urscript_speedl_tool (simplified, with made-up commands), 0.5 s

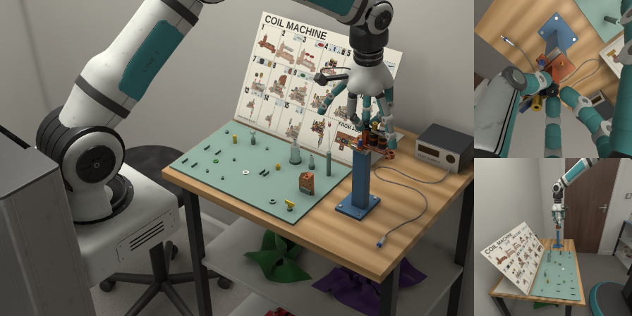R 215 925 1370, 0 100 0, 73 0 69, 16, tips 0 -16 147, 96 -31 142, 10 12 146, -10 13 147, -94 -31 143. Base. Camera 1162, -4 59 81, 100 6 0

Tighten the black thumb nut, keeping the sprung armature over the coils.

speedl(in_tool([0.001, 0.000, 0.000, 0.00, 0.00, -0.59]), a=5)
rq_move(218)
set_thumb([0.000, 0.003, 0.000])
set_index([0.021, -0.008, -0.017])
set_middle([0.000, 0.000, 0.000])
set_ring([0.002, -0.004, 0.000])
set_little([-0.026, -0.009, -0.019])
set_base([0.000, 0.000, 0.000])
